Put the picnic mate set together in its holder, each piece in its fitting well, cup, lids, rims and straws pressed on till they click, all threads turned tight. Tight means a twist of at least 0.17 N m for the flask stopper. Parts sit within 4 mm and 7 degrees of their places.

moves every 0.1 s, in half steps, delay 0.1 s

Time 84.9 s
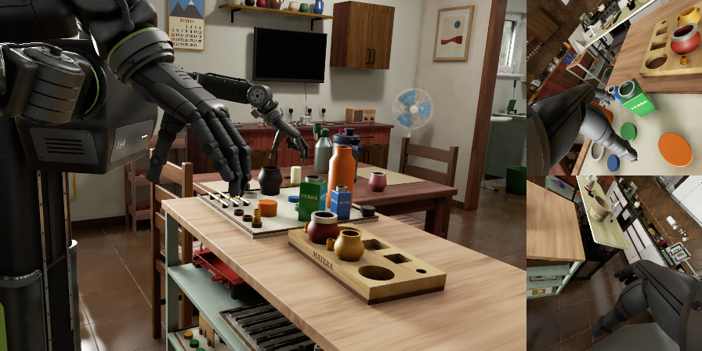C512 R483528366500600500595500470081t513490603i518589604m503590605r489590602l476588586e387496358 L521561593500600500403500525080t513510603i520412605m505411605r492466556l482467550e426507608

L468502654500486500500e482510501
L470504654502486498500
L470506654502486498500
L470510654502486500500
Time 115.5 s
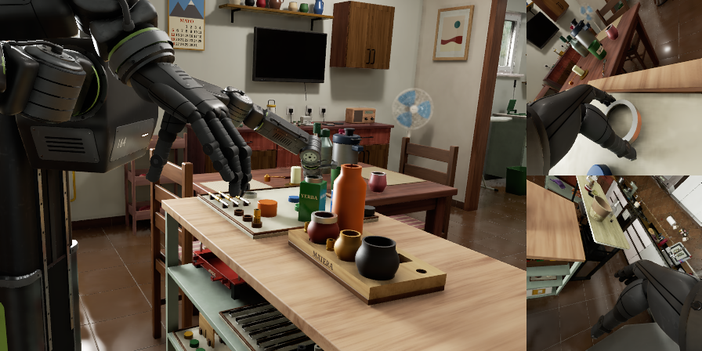C512 R483528366500600500595500470081t513490603i518589604m503590605r489590602l476588586e387494358 L550602635500600500474500403080t512508604i520415606m505413605r492466555l482467550e479526589

Lt500493501i500503500m500504500
Li500503500
Li500502500m500504500
L498498500500502500500t500498500i500498499m500505500
Lt500501500i500494498
Lm500505500
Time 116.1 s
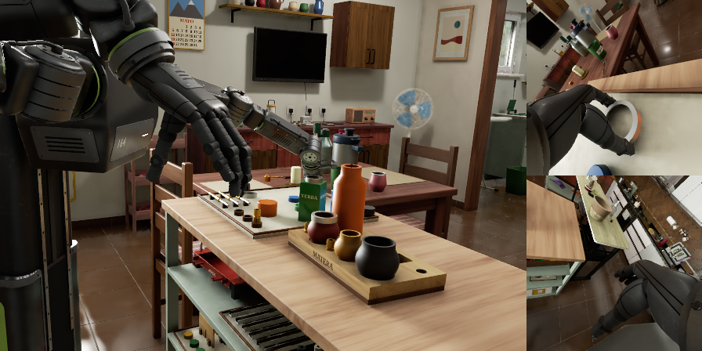C512 R483528366500600500595500470081t513490603i518589604m503590605r489590602l476588586e387494358 L550602635500600500474500404071t512503605i520419607m505419605r492466555l482467550e479526589

L498498500500502500500m500505500
hold
L498498500500502500500t500497501i500497499m500501500
L498496498t501489502i500501501m500503500r500500499l501500499
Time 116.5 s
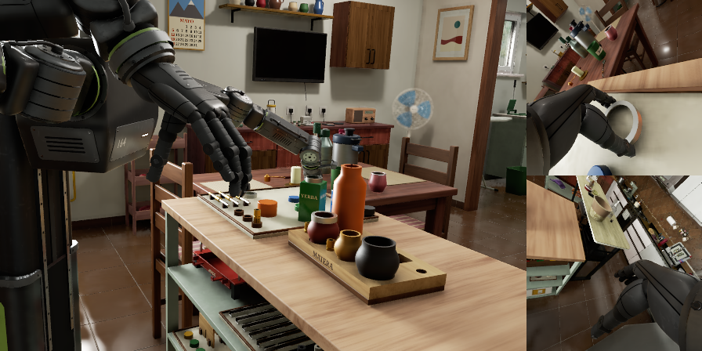C512 R483528366500600500595500470081t513490603i518589604m503590605r489590602l476588586e387494358 L550602635500600500473500404072t512505604i519417606m505423605r492466555l482467550e479526589

L498478498t501481501i500504501m500506499r500500497l501500498
L500456496500502500500t501480501i500506501m500509499
L514432481500506498500t500484500m500512499l501500498
L531416462498512498500i500506501m500514499r500500498l500500498
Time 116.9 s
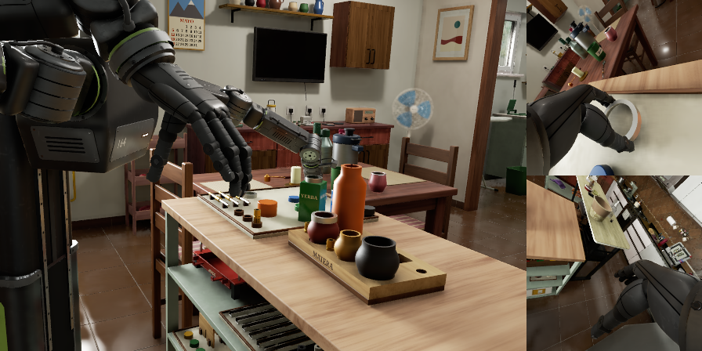C512 R483528366500600500595500470081t513490603i518589604m503590605r489590602l476588586e387494358 L551599634500600500472500404067t513499605i519419607m505420605r492466553l482467548e477523591

L555418434498518498500t499486500i500505501r500500498
L575430412498524500500m500513499r500500498l500500498e534470479
L585446394498528500500
L590456383498530500500t499484501i500503501m500512499r500500498l500499498
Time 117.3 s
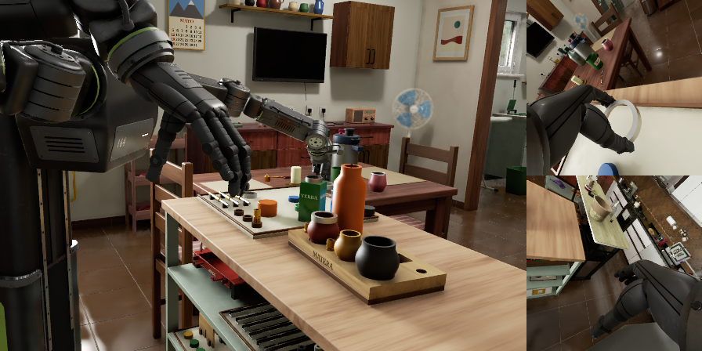C512 R482528366500600500595500470081t513490603i518589604m503590605r489590602l476588586e387494358 L559587625500600500463500407066t513500605i520420607m505422605r492466551l482467546e480518590

L588464377498532500500
L585468372496534500500
L579472370496536500500t500484501r500499498l500499498
L573474365496536500500
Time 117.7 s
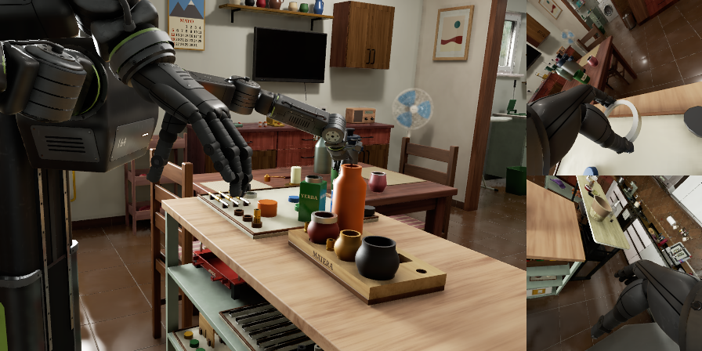C512 R483528366500600500595500470081t513490603i518589604m503590605r489590602l476588586e387494358 L571583609500600499450499413067t512500605i520419607m505422605r492466549l482466544e486517584

L567476363496536498500
L562476358496536500500e543492443
L554478356496536500500r499499499e539492445
L548478353498538500500e535490445
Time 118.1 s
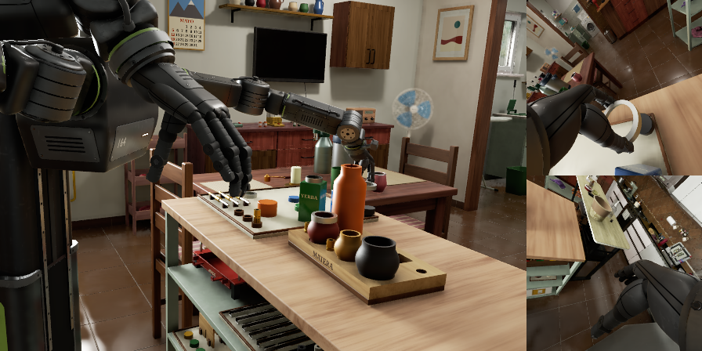C512 R483528366500600500595500470081t513490603i518589604m503590605r489590602l476588586e387494358 L582579588500600497435497424067t512500605i520419607m505422605r492465548l482465543e492516577

L538480353498538500500e530490448
L530480350496540500500
L520480347496540500500
L512480346496540500500
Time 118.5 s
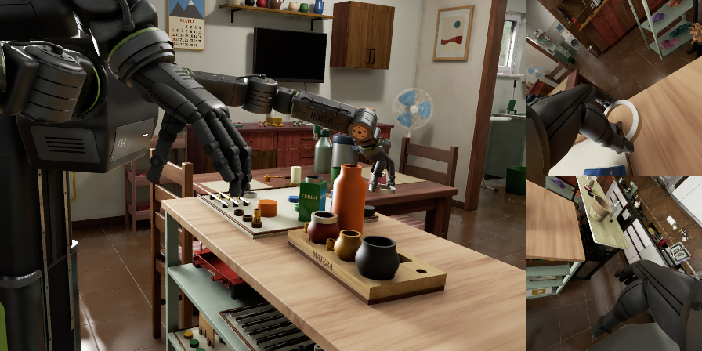C512 R483528366500600500595500470081t513490603i518589604m503590605r489590602l476588586e387494358 L589576566499600496421496439067t512500605i520419607m505422605r491465547l482465543e498515569

L504480346496540500500
L494482347496538502500e517490459
L486482346496538502500e517488459
Re504506498 L478484348496538502500e515488457
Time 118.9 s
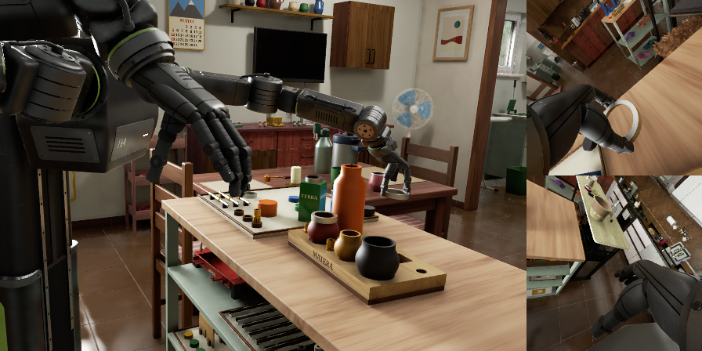C512 R483528366500600500595500470081t513490603i518589604m503590605r489590602l476588586e387494358 L590574542497600495410495457067t512500605i520419607m505422605r491465547l482465543e501514563

L468486349498538502500
L460486350498538502500t501484500i499504500r500499500
L454486354498538502500
L447486357496536502500
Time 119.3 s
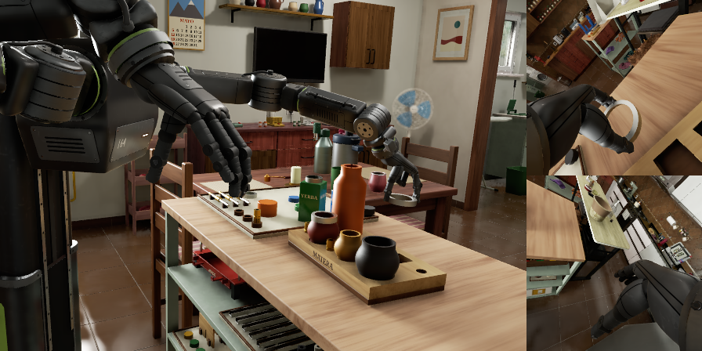C512 R483528366500600500595500470081t513490603i518589604m503590605r489590602l476588586e387495358 L586571516495600494403494478066t512500605i519420607m505421605r491464547l482465543e503512556

L439488359496536502500e513490461
L435488360496534504500
L429490362498534504500
L425494366498534504500
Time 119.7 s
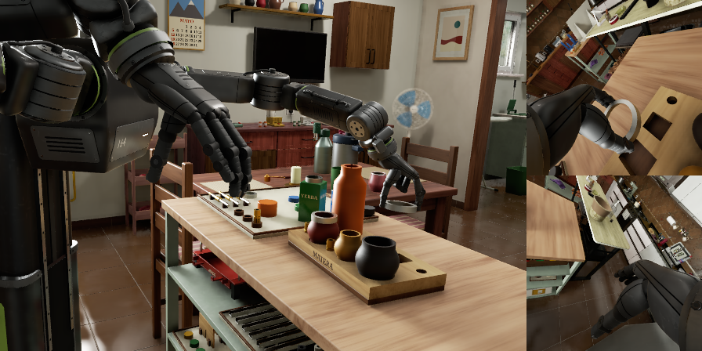C512 R483528366500600500595500470081t513490603i518589604m503590605r489590602l476588586e387494358 L577569494493600494400493496066t513500605i519420606m505421605r491464547l482465543e505511550

L422498373498532502500
L425504386498528502500e508500456
L439520415498522502500
L458532444
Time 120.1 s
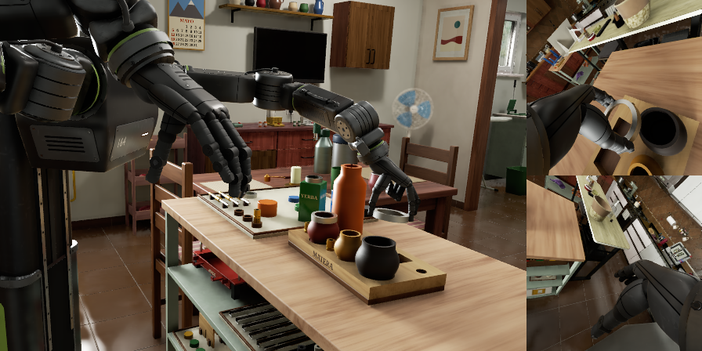C512 R483528366500600500595500470081t513490603i518589604m503590605r489590602l476588586e387494358 L567569477491599495401492511066t513500605i519420606m505421605r491464547l482465543e506511545

L476532470
L487524487500504500500
hold
L496506500t499485501i500503501
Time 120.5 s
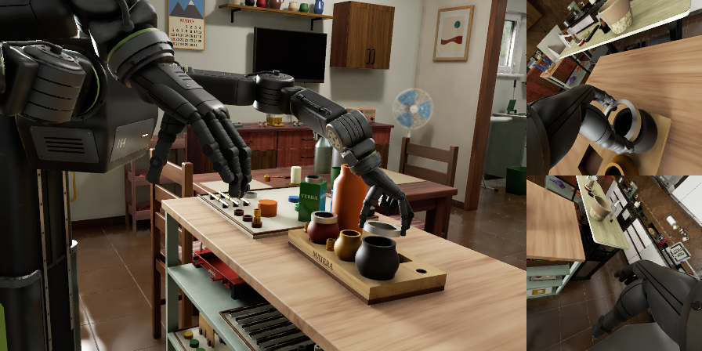C512 R483528366500600500595500470081t513490603i518589604m503590605r489590602l476588586e387495358 L562574469490599495402491517066t513500605i519420606m505421605r491464547l482465543e507513541

hold
L498500502498502500500
hold
hold
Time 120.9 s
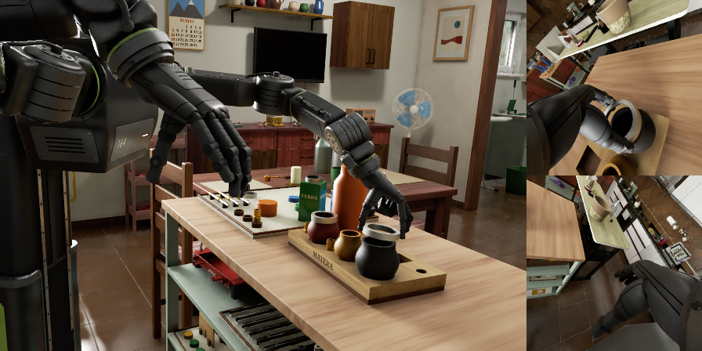C512 R483528366500600500595500470081t513490603i518589604m503590605r489590602l476588586e387495358 L562575469490599495402491518067t512500605i519420607m505422605r491464547l482465543e507513541

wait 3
L498498504
L498500506
hold
hold
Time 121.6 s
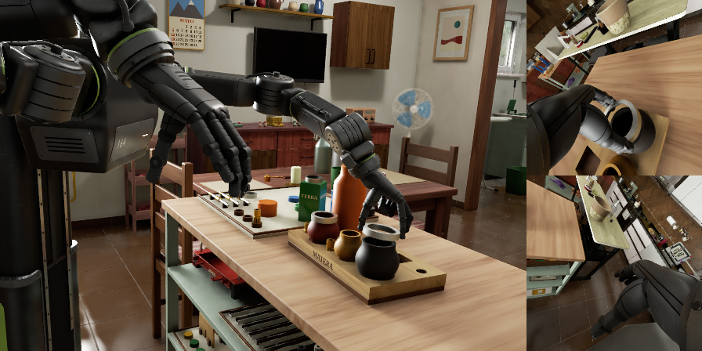C512 R483528366500600500595500470081t513490603i518589604m503590605r489590602l476588586e387495358 L562575469490599495402491518067t512500605i519420607m505422605r491464547l482465543e507513541

L498498504
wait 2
L498500502
L498506504
L498510504
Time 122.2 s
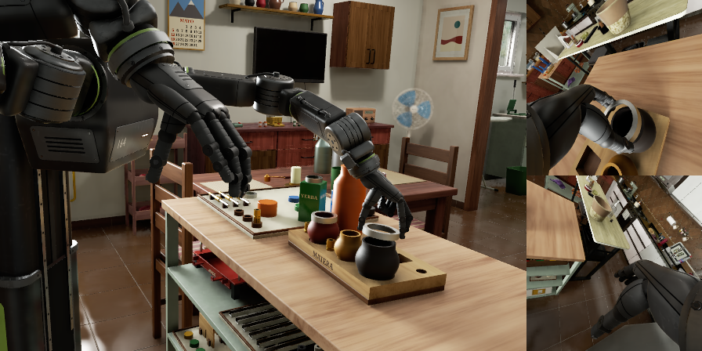C512 R483528366500600500595500470081t513490603i518589604m503590605r489590602l476588586e387495358 L562575469490599495402491518067t512500605i519420607m505422605r491464547l482465543e506513542

L498514504
L498514502
L496510502
L494506500
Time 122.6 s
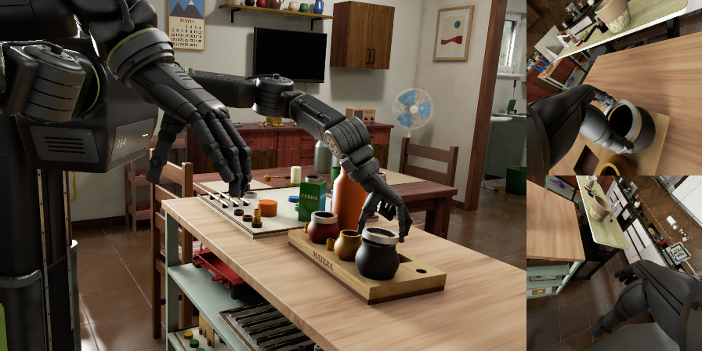C512 R483528366500600500595500470081t513490603i518589604m503590605r489590602l476588586e387495358 L562577469490599495402491518067t512500605i519420607m505422605r491464547l482465543e506515542

L492504499
L490502499500500498500
L490502499500500494500
L492504499503500490500
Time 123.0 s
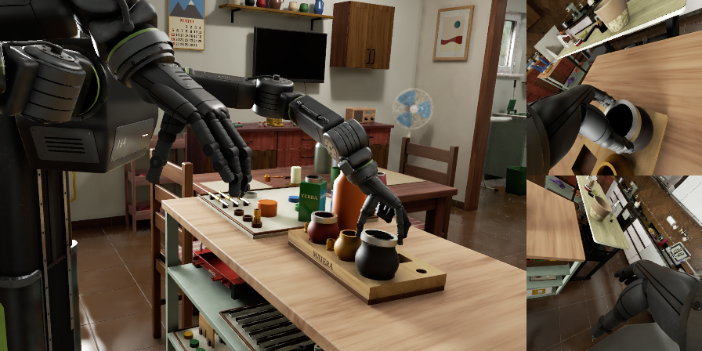C512 R483528366500600500595500470081t513490603i518589604m503590605r489590602l476588586e387495358 L561578469491599495402492518067t512500605i519420607m505421605r491464547l482465543e506515542

L494504500505500486500
L494506500507500485500
L498506502
L500508504505500490500
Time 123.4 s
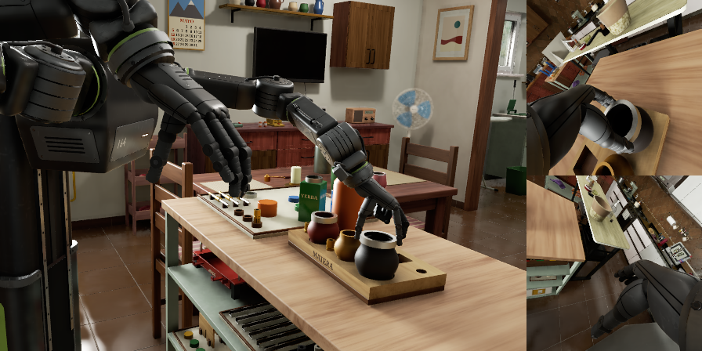C512 R483528366500600500595500470081t513490603i518589604m503590605r489590602l476588586e387495358 L560579469497600497402498518067t512500605i519420607m505421605r491464547l482465543e506515541

L500510504
L500510504
hold
hold
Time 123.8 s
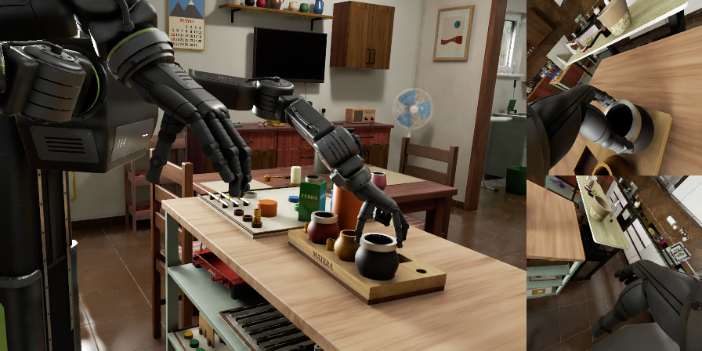C512 R483528366500600500595500470081t513490603i518589604m503590605r489590602l476588586e387495358 L561580469500600499402500518067t512500605i519420607m505422605r491464547l482465543e506516541

hold
Lt500490501i500502501m501508500
Lt500498500i500501500m500502500
Lt500501500i500499500m500499500
L498500502500502500500
hold
L498498502i500501500
L498490502500502500500t500498500m500501500
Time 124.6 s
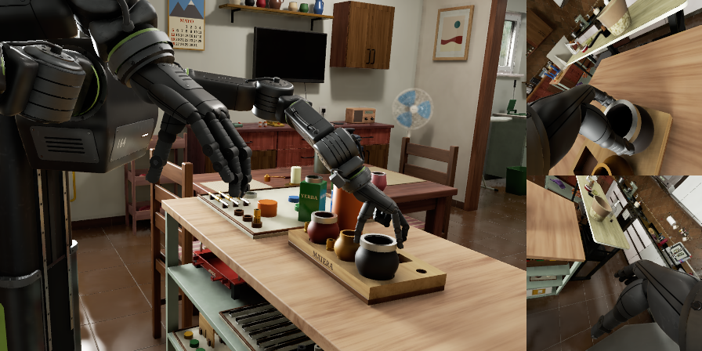C512 R483528366500600500595500470081t513490603i518589604m503590605r489590602l476588586e387495358 L561581469500600499402501519071t512502605i519418607m505420605r491464547l482465543e506516541

L498482502
L498472502
L498466502e502478500
L498472502t500498501m500502500
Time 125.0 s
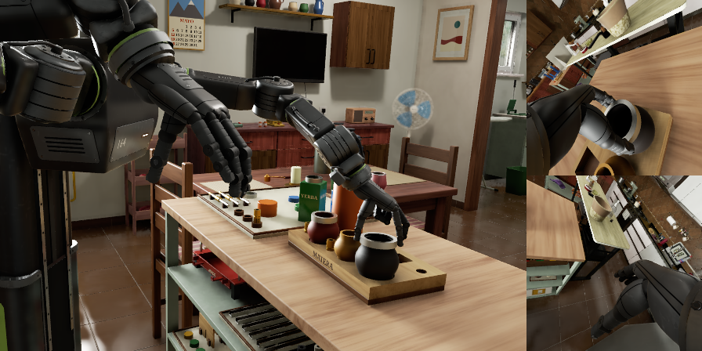C512 R483528366500600500595500470081t513490603i518589604m503590605r489590602l476588586e387495358 L561578469500600499402500519070t512502605i519419606m505420605r491464547l482465543e506515542

hold
Lt500497501
hold
hold
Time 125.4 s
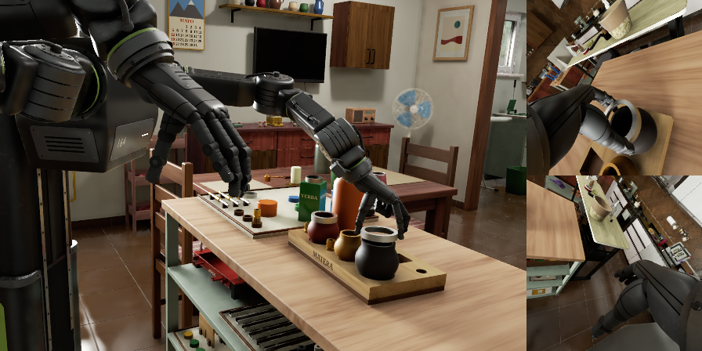C512 R483528366500600500595500470081t513490603i518589604m503590605r489590602l476588586e387494358 L561576469500600499402500520069t512502605i519419606m505420605r491464547l482465543e507513542

Lt500503499i500498499m500501500r500502509l501502507
Li500504499
L498500502t500503499i500508499m501500500
Li500509499
L498502502502500500500t501494501i500498500m500503500
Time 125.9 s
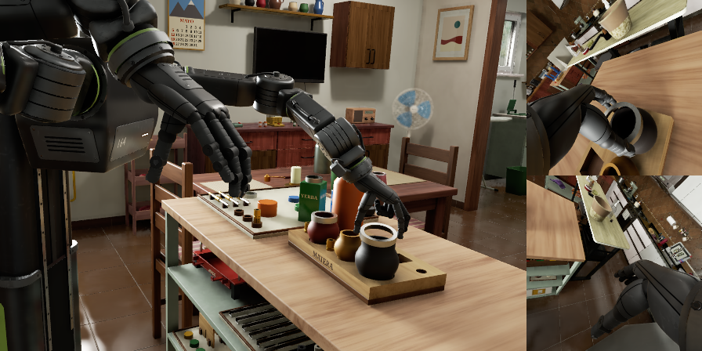C512 R483528366500600500595500470081t513490603i518589604m503590605r489590602l476588586e387494358 L561576469500600499402500520069t512505604i519424606m506421605r491466555l482467550e507513542

Lt501485501i500500501m499508500r500500498l500500499
L498506502t500495500i501503500m499505500r500501500l500500501
L498508502t500494499i500503499m500505500
L498512502t500500499i500501499r500500501l500500501
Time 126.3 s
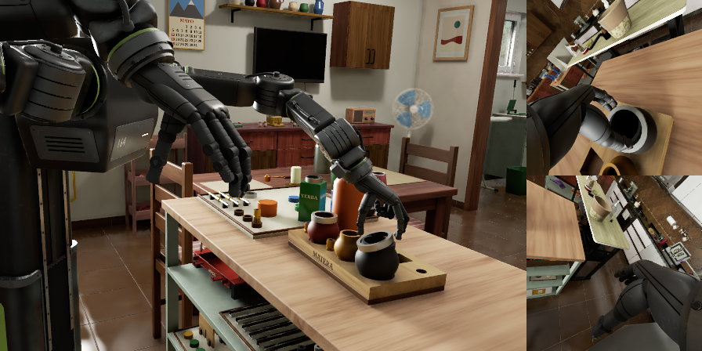C512 R483528366500600500595500470081t513490603i518589604m503590605r489590602l476588586e387494358 L561576469500600500402500520056t513495605i520427606m505426605r492466555l482467550e507514541

L498514502t500497500i500501500
L498516502t500496500i500504500m500503500
L498518502t500489500i500508500m500506499r500500498l500500498
L498518502t501483499i499510500m500510499l501500498
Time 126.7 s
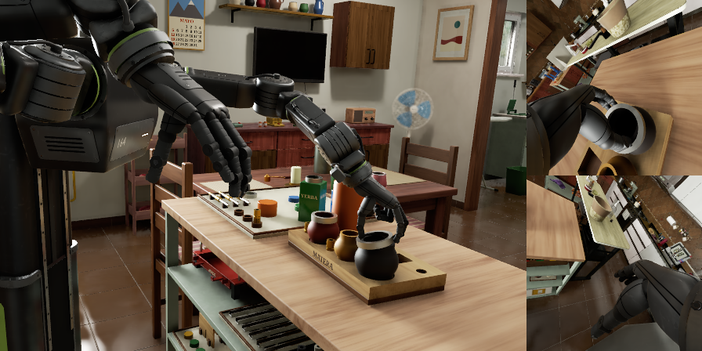C512 R483528366500600500595500470081t513490603i518589604m503590605r489590602l476588586e387494358 L561578469500600500402500519053t513493605i520428605m505428605r492466556l482467550e507514541

L498518502t501489499i500508500m500507499r500500497
L496522504t501499500i500502500m500502500l501499498
L496526504500500502500t500504500i500501500m500499500r500500498l500500498
Lr500499498
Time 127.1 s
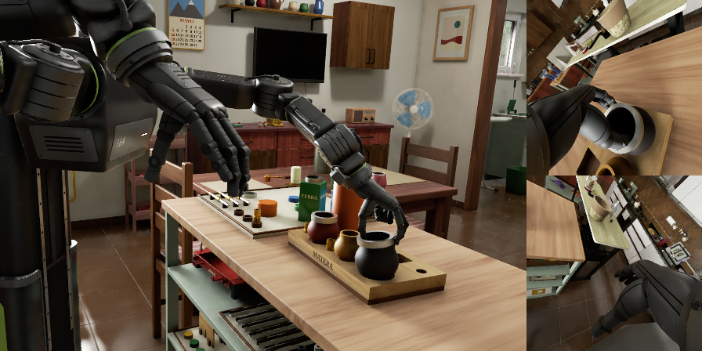C512 R482528366500600500595500470081t513490603i518589604m503590605r489590602l476588586e387494358 L561579469501600500402501519049t512491605i520428605m505429605r492466553l483467548e507515540

Lr500499500
Lr500500501l500500501
Lr500500502l500500502
hold
hold
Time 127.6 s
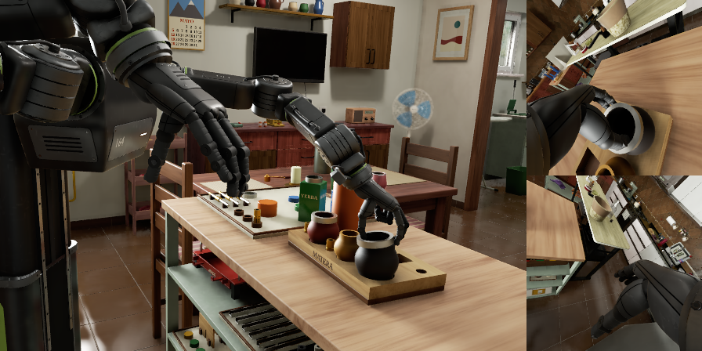C512 R482528366500600500595500470081t513490603i518589604m503590605r489590602l476588586e387494358 L561579469500600500402500519050t512491604i520427605m505429604r492466553l482467548e507516540

L498526504
L498528504
L496530504
L496532504
hold
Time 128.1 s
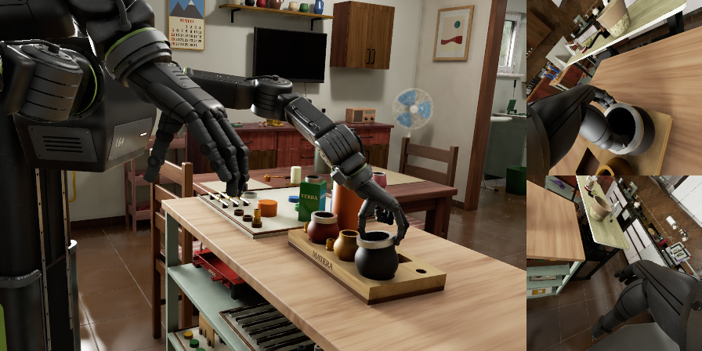C512 R482528366500600500595500470081t513490603i518589604m503590605r489590602l476588586e387494358 L561579469500600500402500519050t511491604i520427605m505428604r492466554l482467549e507516540

hold
L498534504
L498536504
L498538504
hold
L498540504
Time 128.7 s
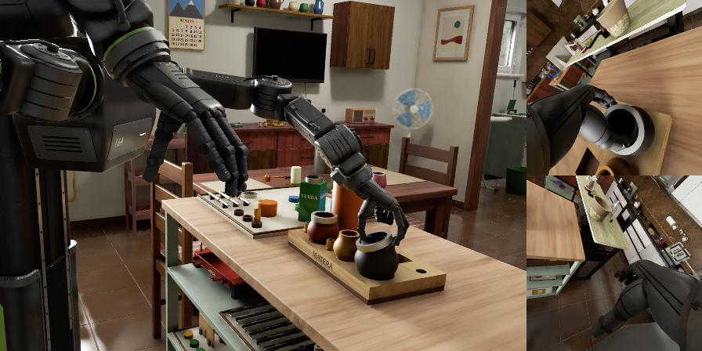C512 R482528366500600500595500470081t513490603i518589604m503590605r489590602l476588586e387494358 L561579469500600500402500519051t511491604i520427605m505429604r492466554l482467549e507516540

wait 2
L496522506
L498504506
L498488504e502486504
L498476504
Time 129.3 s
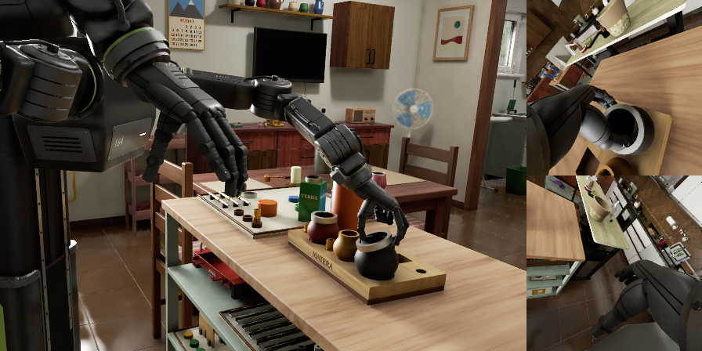C512 R482528366500600500595500470081t513490603i518589604m503590605r489590602l476588586e387495358 L561579469500600500402500519051t511491604i520427605m505428604r492466554l482467549e507516540

L496474504r500500501
L494474504t501498500i500502500m500502500
L494482504t501499500i500499500m500501501l500500501
Li500499500r500500501
